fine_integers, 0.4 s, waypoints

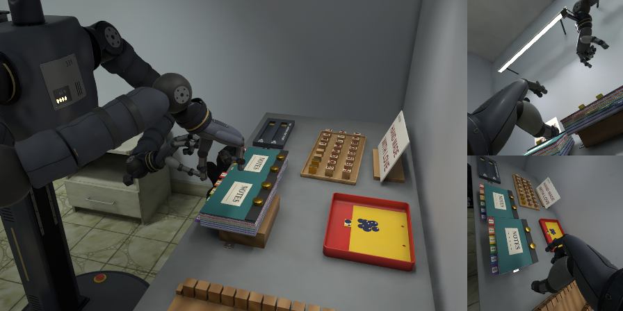R 562 -72 1000, 0 0 -100, 69 73 0, 49, tips 15 3 124, 15 91 125, 7 44 74, -10 40 66, -22 39 60. L 408 138 898, 98 3 -20, -20 -1 -98, 77, tips 14 0 125, 24 -93 126, 6 -93 126, -10 -40 66, -21 -39 60. Base. Camera 854 -807 1433, -30 84 -45, 94 33 -2
56245,-7212,100050,-11589,-29153,-14,4913,1501,293,12449,1467,9061,12537,659,4351,7420,-1006,4006,6607,-2161,3881,5952,40787,13804,89780,-13738,13359,-10883,7748,1447,-31,12457,2385,-9279,12583,624,-9277,12557,-1011,-4032,6623,-2149,-3872,5991,0,0,0

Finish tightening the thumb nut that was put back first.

56252,-7175,100041,-11582,-29166,-8,4928,1491,270,12445,1471,9082,12536,656,4343,7364,-1011,4002,6601,-2137,3880,5961,40156,14373,90759,-13727,13341,-10900,8326,1550,225,12455,2381,-9632,12577,621,-9642,12553,-1013,-4035,6601,-2093,-3885,5951,-1,0,-4
